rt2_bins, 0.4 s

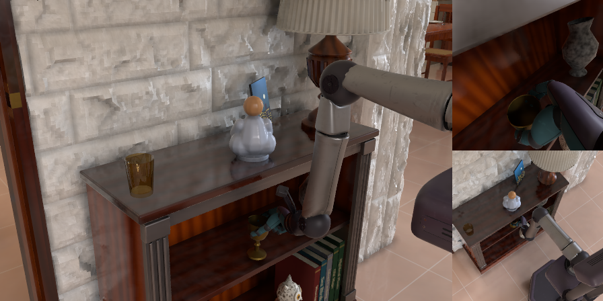R 639 35 109, 69 40 -60, 50 -86 0, 53, tips 14 13 124, 24 80 125, 6 81 125, -10 40 58, -21 40 53. Camera -181 843 800, 71 -60 -37, -64 -77 0

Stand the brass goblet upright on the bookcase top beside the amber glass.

0 122 124 129 128 128 128 154 128 128 128 128 128 128 128 128 128 127 129 128 128 129 127
